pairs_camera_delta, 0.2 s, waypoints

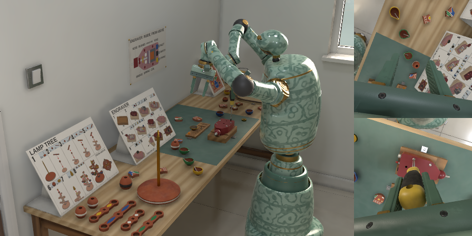R 308 -125 2551, 4 92 39, 3 39 -92, 31. L 99 -121 2179, -24 94 23, -95 -28 12, 48. Base. Camera 1079, 1 -93 -38

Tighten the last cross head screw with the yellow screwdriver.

R: position x=+0 y=-1 z=+0 rotation rx=+0.2 ry=-23.6 rz=-10.2 grip=-31 | L: position x=+1 y=+0 z=-1
